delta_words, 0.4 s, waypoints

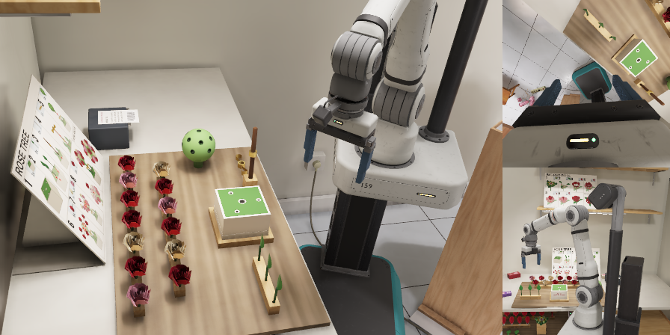R 205 565 838, 0 100 0, -84 0 54, 99. Base. Camera 870, 5 57 82, 100 -8 0

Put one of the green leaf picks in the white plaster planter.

R left 27 down 35 cw 18 close 58 B500500500
